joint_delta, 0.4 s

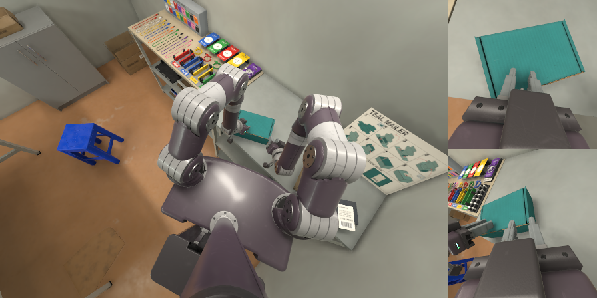R joints -13 50 41 119 -4 -86 18, 411 -92 157, 79 26 -55, 10 -95 -30, 28. L joints -10 42 49 94 -11 -47 -1, 463 82 104, 60 -26 -75, -38 -93 2, 28. Torso joints 905. Base. Camera -6 23 894, 33 14 -93, 39 -92 0

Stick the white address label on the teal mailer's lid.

R636462514522416434588500 L501465498530494511507501 B500500500
